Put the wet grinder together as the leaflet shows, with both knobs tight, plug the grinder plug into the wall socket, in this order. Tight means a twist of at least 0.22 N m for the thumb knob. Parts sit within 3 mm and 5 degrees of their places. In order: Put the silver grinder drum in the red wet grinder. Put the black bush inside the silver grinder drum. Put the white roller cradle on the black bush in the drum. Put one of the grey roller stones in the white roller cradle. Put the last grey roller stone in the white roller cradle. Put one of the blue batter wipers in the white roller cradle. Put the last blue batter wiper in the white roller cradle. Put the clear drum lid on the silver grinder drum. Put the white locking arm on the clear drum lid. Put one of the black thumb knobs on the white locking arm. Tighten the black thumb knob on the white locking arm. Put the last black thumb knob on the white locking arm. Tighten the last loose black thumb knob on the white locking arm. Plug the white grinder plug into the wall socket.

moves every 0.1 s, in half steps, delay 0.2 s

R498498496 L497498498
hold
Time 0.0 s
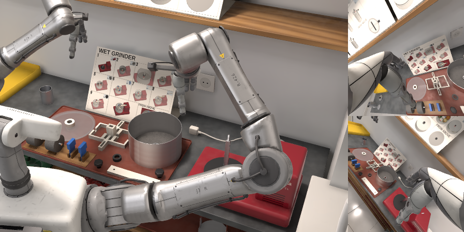C536 R509676508500600500508500600104t509490633i525612635m507613635r489613631e556670427 L419680595500600500492500400104t509510633i525388635m507387635r489387631e352683541

Lr499511501
Lr499545493
Li501500500r500564468
Lr501555444
Lr502526449
hold
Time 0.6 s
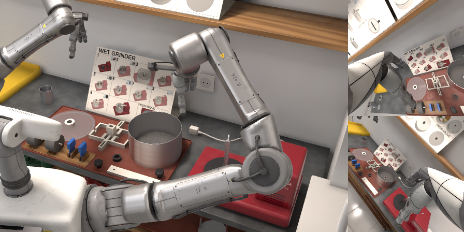C536 R509676508500600500508500600104t509490633i525612635m507613635r489613631e556670427 L419680595500600500492500400104t509510633i525388635m507387635r487431623e352683541

hold
Lr500499497
hold
Rr500489501
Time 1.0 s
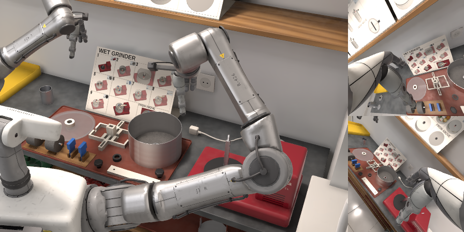C536 R509676508500600500508500600104t509490633i525612635m507613635r489613631e556670427 L419680595500600500492500400104t509510633i526388635m507387635r489457572e352683541

Rr499455493
Ri501500500r499437468
Rr500446443
Rr501474449
hold
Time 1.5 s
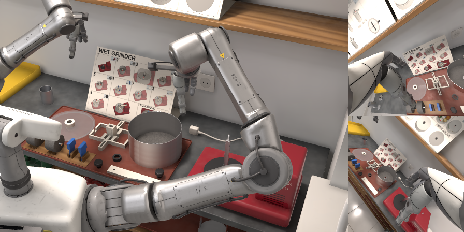C536 R509676508500600500508500600104t509490633i525612635m507613635r488569623e556670427 L419680595500600500492500400104t509510633i526388635m507387635r489456571e352683541

Rr501500492
Rt500502501i500499500r500500498 Lt500498501i500501500
Rt501506501i500496501m500496500 L491510492500502500500t501494501i500504501m500504500e486506500
Rt501509501i500493501m500493500r500500499 L479528484500508500500t501491501i500508501m500507500e457512501
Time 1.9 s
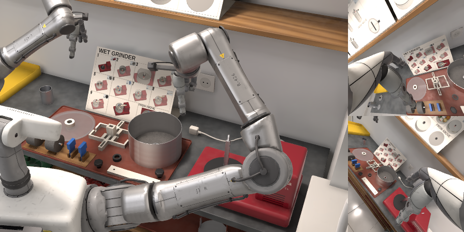C536 R509676508500600500508500600104t509490633i526612635m507613635r489543573e556670427 L419680595500600500492500400104t509510633i526388635m507387635r489456571e352683541

Rt502510500i500490500m500490500 L462550478501514498500t502490500i500510500m500510500e420518498
Rt501507500i500489500m500489500 L447574471501520498500t501493500i500511500m500511500e388520489
Ri500491499m500489500 L437592464498524499500i500509500m500511500e382532483
Rt500502499i500491500m500489500 L432604458497526501500t500498499i500509500m500511500e390560481
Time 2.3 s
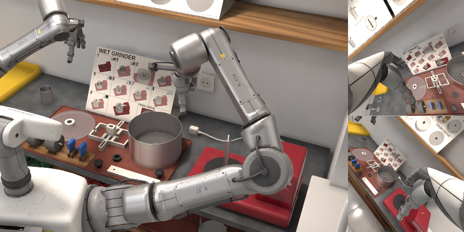C536 R509676508499600500508500600090t510498635i526604636m506606635r489543571e556670427 L416686593500600501487501401090t510502635i526396636m507394635r489456571e342685541

Rt501505500i500496500m500495500 L433608457498528499500t501495500i500503500m500505500e395580478
Rt501509500i500495500m500495500 L433608457498528499500t501491500i500503500m500505500
Rt500504500i500498500 L433608457498528499500t500498500i500499500m500501500
Rt500517499i499489499m500489498r500501498 L432608458497528501500t500491500i499507500m500507499r500500499e412588455
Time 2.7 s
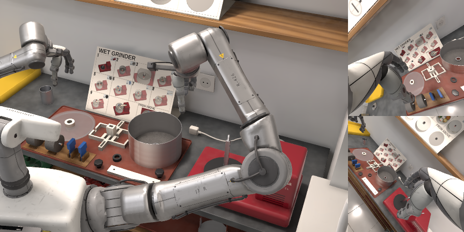C536 R509675508500600500508500600073t511504634i526593636m506593635r489543571e556670427 L403707585500600501468501405073t511496634i526407636m506407635r489456571e318696537

Rt500499500i500499500m500498500r500501500e496494495 L433602459497528501500t500501500i500500499m500501500r500501500e419584448
Rt500501500 L438596460498524499500t500497499i500503499m500501500
Rt499496500i501504500r500500501 L450576467498520499500t500493499i500504500m500503500
Ri500501500 L465560477497514501500t501478497i499511499m500511498r500499497
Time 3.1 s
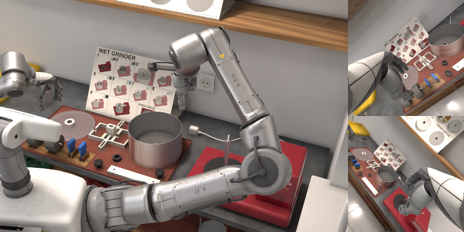C536 R509676508500600500508500600053t513516634i525585635m506585634r489544570e556670427 L389729576500600501450501414061t512489634i525411636m506412635r489456571e298714527

L480532487497508501500t500500501i500499500m500499500r500499500
L490512493t499506500r500500501
L498500496500502500500i501494501
hold
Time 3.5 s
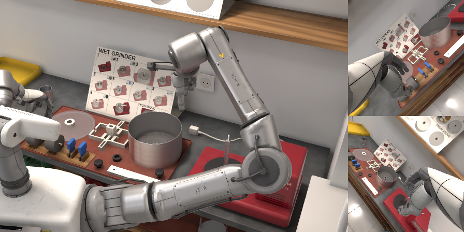C536 R509675508500600500508500600061t512512634i526589635m506589635r489544571e556670427 L381742571500600500441500420043t514476633i525417635m506418634r489456569e288721518

Lt500501500
hold
hold
R497498493 L497498498
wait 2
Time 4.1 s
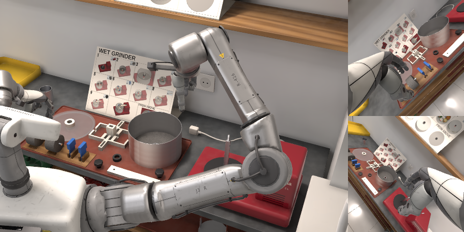C536 R509675508500600500508500600061t512512634i525589635m506589635r489544571e556670427 L381743571500600500440500420061t512488634i526411636m507410635r489457571e288721518

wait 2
R498500496
R492500497501502506500
R484502502501502513500
R478504505499504521500 L499498497
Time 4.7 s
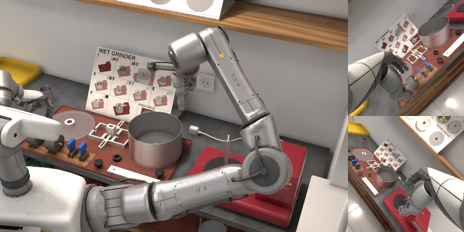C536 R509675508500600500508500600061t512512634i525589635m506589635r489544571e556670427 L381742571500600500440500420061t512488634i526411636m507410635r489457571e288721518

R471504508497506527500
R461502508497508534500
R455502511497510541500
R449498512495512549500
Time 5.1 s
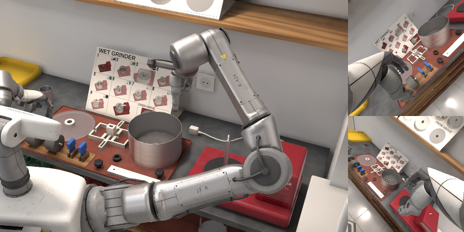C536 R504676509486599500511502599061t512512634i525589635m506589635r489544571e557671429 L381742571500600500440500420061t512488634i526411636m507410635r489457571e288721518

R445494515490516556500
R441488514484518561500
R439482513480520568500e510526521
R440474516474522574500e514536533
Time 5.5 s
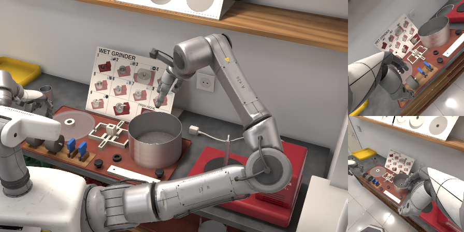C536 R492676513453588498518512598061t512512634i525589635m506589635r489544571e559675433 L381742571500600500440500420061t512488634i526411636m507410635r489457571e288721518

R445466522467524581500
R452458526457526584500
R460454529448528588500e510540535
R468448534440528592500e510546540
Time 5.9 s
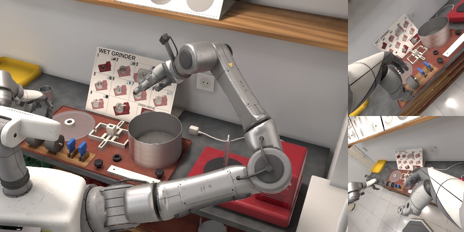C536 R478669517415552495519541589061t512512634i525589635m506589635r489544571e561681438 L381742571500600500440500420061t512488634i526411636m507410635r489457571e288721518

R483448544430526597500
R497452556420524598500
R511462567410522599500
R522474576400518600500e504554541
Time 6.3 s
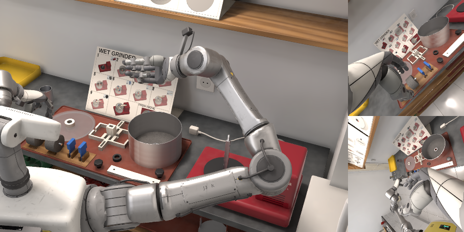C536 R471656525401487506493580560061t512512634i525589635m506589635r489544571e563689444 L381742571500600500440500420061t512488634i526411636m507410635r489457571e288721518

R533492586393514600500e503560543
R539512594387510601500e499556542
R543532606379508605500e499562542
R543556618373504611500e491566551
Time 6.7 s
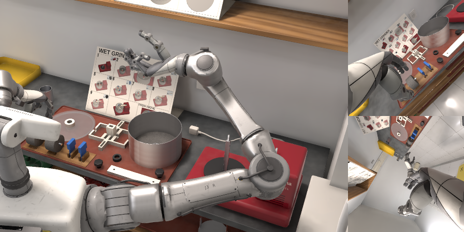C536 R477648543432443546436577502061t512512634i525589635m506589635r489544571e564699452 L381742571500600500440500420061t512488634i526411636m507410635r489457571e288721518

R535580637367504621500e485570564
R513604649363506623500
R475618646365504613500
R426614626374504595500
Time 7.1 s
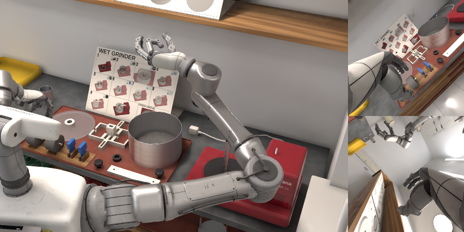C536 R488661571474474593405488470061t512512634i525589635m506589635r489544571e562711463 L381742571500600500440500420061t512488634i526411636m507410635r489457571e288721518

R385606600384504573500e436516625
R370604580395508549500e423504626
R381602578409518522500e408496627
R403596583423530500500e393492624
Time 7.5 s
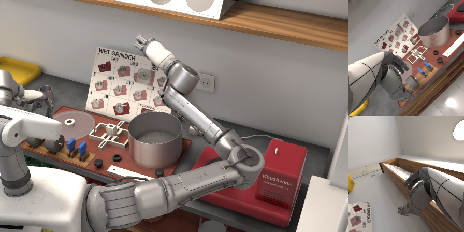C536 R475688599470545584442421521061t512512634i525589635m506589635r489544571e552718486 L381742571500600500440500420061t512488634i526411636m507410635r489457571e288721518

R424590584436538485500e381486618
R434576572447542475500e374474607
R437562550454542468500e368468593
R439546527461544465500e364464581
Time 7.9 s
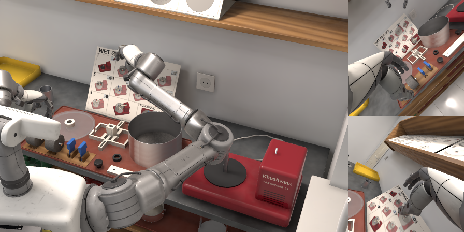C536 R455712616478583550457445572061t512512634i525589635m506589635r489544571e531717511 L380742571500600500440500420061t512488634i526411636m507410635r489457571e288721518

R440528509467544462500e364456567
R442518494471546464500e365458553
R438514481476550475500
R434520476483556489500
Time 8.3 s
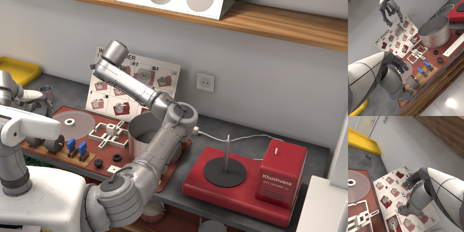C536 R443724622510597524475480595061t512512634i525589635m506589635r489544571e505710527 L380743571500600500440500420061t512488634i526411636m507410635r489457571e287721518

R436530478491556503500e395498518
R443536482497552515500e417510511
R452534486501546517500e432514506
R458536487502540516500e441516502
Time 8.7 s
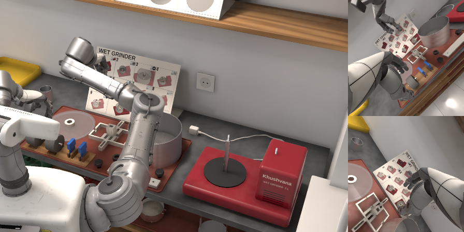C536 R430729618522598502512495599061t512512634i525589635m506589635r489544571e480706534 L380742571500600500440500420061t512488634i526411636m507410635r489457571e287721518

R462530489502534516500e451514502
R466524490503530514500e460514500 Le503500499
R473520490504526512500e465512499
R480518490503522509500
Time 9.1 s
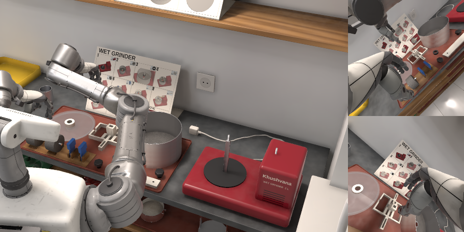C536 R419737616509600498542498591061t512512634i525589635m506589635r489544571e469709534 L380743571500600500440500420061t512488634i526411636m507410635r489457571e288722518

R485518490503516507500
R488510492501512506500
R494504494501508503500
hold
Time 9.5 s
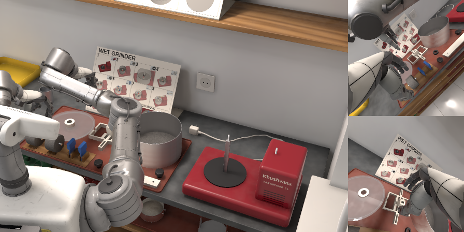C536 R413742614502600500557499582061t512512634i525589635m506589635r489544571e464711534 L380742571500600500440500420061t512488634i526411636m507410635r489457571e288721518

R500498496
R502498497
hold
hold
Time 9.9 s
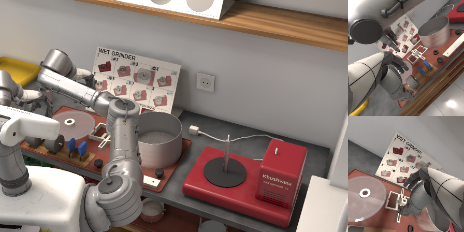C536 R412743614500600500560500580061t512512634i525589635m506589635r489544571e462712534 L380742571500600500440500420061t512488634i526411636m507410635r489457571e288721518

hold
hold
R504496498
R507496497
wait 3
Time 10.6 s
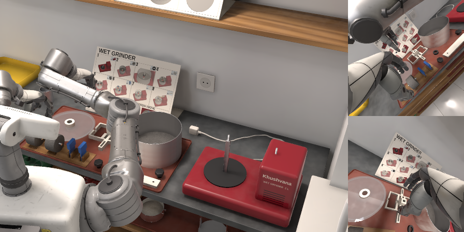C536 R413742614500600500559500580061t512512634i525589635m506589635r489544571e463712534 L380742571500600500440500420061t512488634i526411636m507410635r489457571e288721518

B501499496
B504495485
B508490469
B511485453
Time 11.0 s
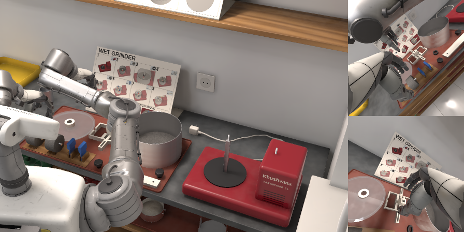C536 R414742614501600500560500580061t512512634i525589635m506589635r489544571e463712534 L381742571500600500439501421061t512488634i526411636m507410635r489457571e288721518

R512502500 B514481441
B515478434
B516477431
B516478433
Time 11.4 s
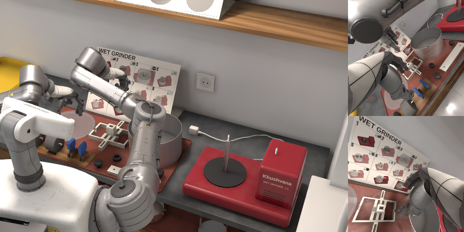C536 R451743616500600500571500570061t512512634i525589635m506589635r489544571e484712530 L412743579500600500428500430061t512488634i526411636m506410635r489457571e308721537

B514480438
B512483448
B509488462
B505493479
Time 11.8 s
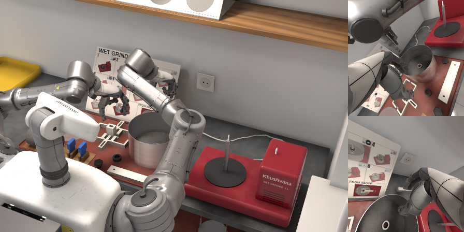C536 R497743609500600500583500555061t512512634i525589635m506589635r489544571e514712519 L452743580500600500416500445061t512488634i526411636m506410635r489457571e342721559

hold
hold
hold
hold
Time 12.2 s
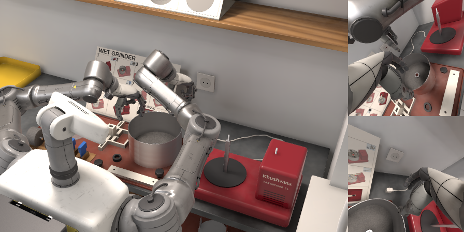C536 R510742606500600500586500551061t512512634i525589635m506589635r489544571e524712513 L463742579500600500413500450061t512488634i526411636m506410635r489457571e356721566

hold
hold
hold
hold
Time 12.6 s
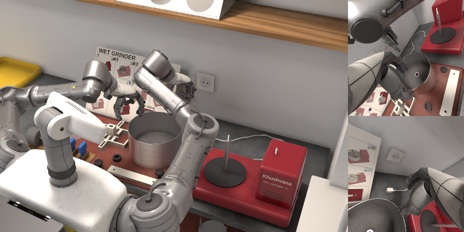C536 R509743606500600500586500551061t512512634i525589635m506589635r489544571e524712513 L463743579500600500413500450061t512488634i526411636m506410635r489457571e356721566

hold
hold
R499520497t500502500i500498500m500498500e497504501 L501520498t500498500i500501500m500501500
R498542499t501505500i500495500m500495500e500504500 L499542497t501495500i500505499m500505500
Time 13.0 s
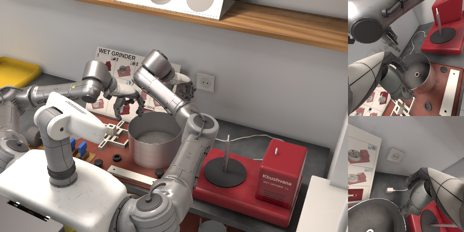C536 R509742606500600500586500551061t512512634i525589635m506589635r489544571e524712513 L462742579500600500414500450061t512488634i526411636m506410635r489457571e356721566

R496562502e497518498 L498562499500498500500t501495500
R496570502502498501500t501504500i500495500m500495500 L498572499t501495500i500505500m500505500
R496568500t501504500i500495500m500495500 L498568499t501496500i500505500m500505500
R499556497t501504500i500495500m500495500 L498556499m500505500
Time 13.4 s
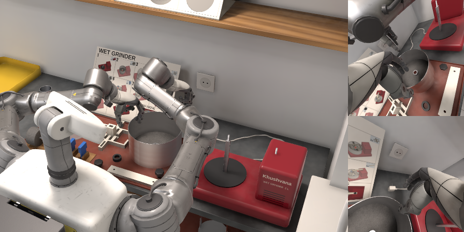C536 R508752607500600500586500551053t513516634i525585635m506585635r489544571e524713513 L462753579500600500414500449052t513483634i526415635m506415635r489457571e355726565

R500550496t501504500i500495500m500495500 L499550497t501497500i500505500m500505500
R500548496t501504500i500495500m500495500 L502550497t500497500i500504500m500505500
R500546496t501504500i500495500m500495500 L502546497t501497500i500504500m500505500
R499540497t501504500i500495500m500495500 L499540497t500497500i500504500m500505500
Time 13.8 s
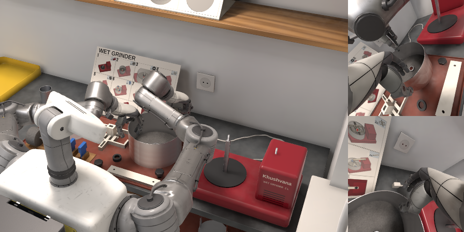C536 R508765607500600500586500552042t514521634i525579635m506579635r489544571e524721512 L462765580500600500414500449043t514479634i526421635m506421635r489457571e353734562

R500524496t501504500i500495500m500495500 L499522497t501497500i500504500m500505500
Rt501504500i500495500m500495500 Lt500497500i500504500m500505500
R502496497t501504500i500495500m500495500 Lt501497500i500504500m500505500
Rt501504500i500495500m500495500 Lt500497500i500504500m500505500
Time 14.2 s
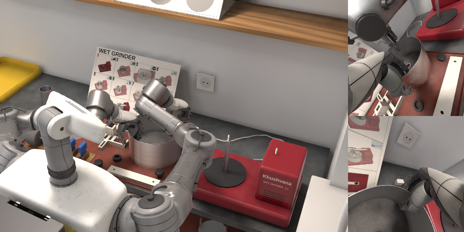C536 R508772607500600500586500552031t514525634i525573635m506572635r489544571e523726511 L462772580500600500414500449033t514476634i526426635m506427635r489457571e353739560

Rt501504500i500495500m500495500 Lt501497500i500504500m500505500
Rt501504500i500495500m500495500 Lt501497500i500504500m500505500
Rt501504500i500495500m500495500 Lt501496500i500504500m500505500
Rt501504500i500495500m500495500 Li500504500m500505500
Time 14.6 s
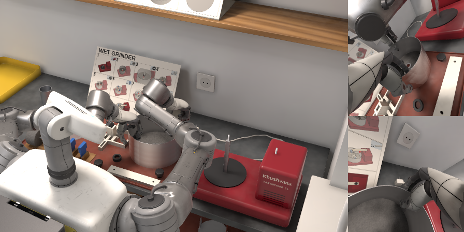C536 R508772607500600500586500552020t515530634i525566636m506566635r489544571e523726511 L462772580500600500414500449024t515473634i526431635m506433635r489457571e353739560

Rt501504500i500494500m500495500 Lt501497500i500504500m500505500
Rt501504500i500494500m501495500 Lt501496500i500504500m500505500
Rt501504500i500494500m501495500 Li500504500m500505500
Rt501504500i500498499m500499499 Lt501496500i500504500m500500499
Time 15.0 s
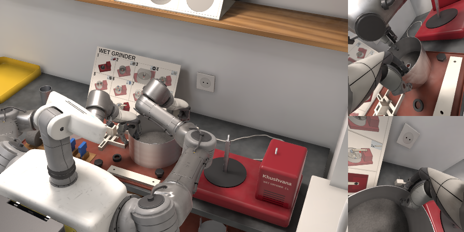C536 R508772607500600500586500552009t516535634i526560636m506560636r489544571e523726511 L462772580500600500414500449015t515469634i526435635m506439635r489457571e353739560

Rt501504500m500500499 Lt501497500i500504500m500499499
Rt501504500i500500499 Lt501497500i500505500
Rt501504500 Lt500497501i500505500
Rt501504500 Lt500497501i499500500
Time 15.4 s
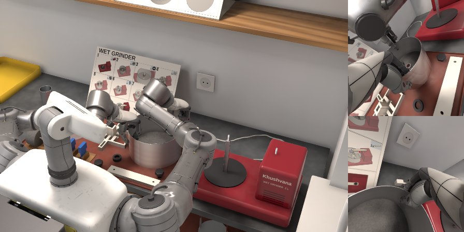C536 R508772607500600500586500552003t517540634i526558635m507559635r489544571e523726511 L462772580500600500414500449009t516464634i526440635m506439635r489457571e353739560

Rt501504500 Lt501496500
Lt501494500i499499499
Rt501514494i498492497m499492496r500500499 Lt501494500
Rt503528486i496484493m498485492r500500497
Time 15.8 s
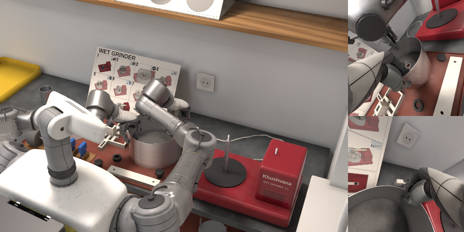C536 R508772607500600500586500552000t517543634i526559636m507559635r489544571e523726511 L462772580500600500414500449005t517461634i525439636m506439635r489457571e353739560

Rt505538477i494479489m498480488 Lt500497499i500503500m500501500
Rt505537478r500500497 Lt501484494i498509497m500508497r500499498
Rt505537478i494480490r500500497 Lt504470484i497517493m499515492r500500497
Rt504537479r500500497 Lt505462477i495521490m499519489r500500497
Rt504537479r500500497 Lt505463478r500500497
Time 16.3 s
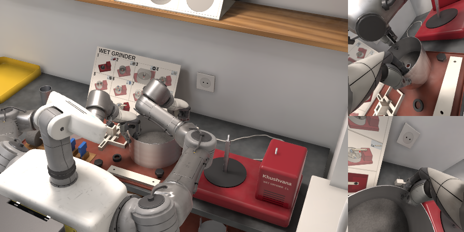C536 R508772607500600500586500552000t518546633i528557635m506557634r489544568e523726511 L462772580500600500414500449000t518455634i526440636m507440635r489457571e353739560

Rt504537478r500501497 Lt505463478i493520490m499518490r500500497
R500492496t504537478r500501497 L500494496t505462477r500500497
R500486496t504537478r500501497 L500488496t505461477r500499497
R500480496t504536479r500501497 L500480496t505462478i491521490r500499497
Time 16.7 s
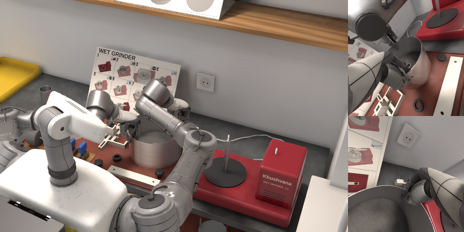C536 R508772607500600500586500552000t518546633i525557635m506557634r489544564e523726511 L462772580500600500414500449000t518455634i531442635m505442634r489456567e353739560

R500474496t504536479m499482489 L500474496t505462478r500499497
R500472496t504537479r500501499 L500474496t506462478r500499497
Rt504537479 Lt506462478i492521489
R500480493t503537479 L499482494t506462478m497516491r500499498
